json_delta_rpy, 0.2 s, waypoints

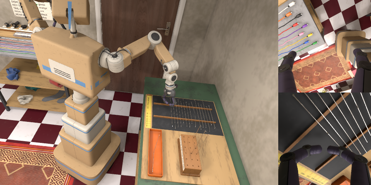R 232 -603 61, -7 -18 -98, -33 -92 19, 10, tips 0 -13 131, 0 13 131. L 349 468 245, 0 0 -100, -1 -100 0, 126, tips 0 75 146, 0 -74 147. Base. Camera -744 -770 1030, 68 28 -68, 46 -88 9

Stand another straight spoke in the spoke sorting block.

{"right": {"position": {"x": 37.7, "y": 6.7, "z": -5.2}, "rotation": {"roll": -1.1, "pitch": 0.3, "yaw": 16.5}, "thumb": {"thumb_x": 0.0, "thumb_y": 0.1, "thumb_z": 0.0}, "index": {"index_x": 0.0, "index_y": -0.2, "index_z": 0.0}}, "left": {"position": {"x": 0.2, "y": 0.2, "z": -0.2}, "rotation": {"roll": 0.0, "pitch": 0.0, "yaw": 0.1}}}
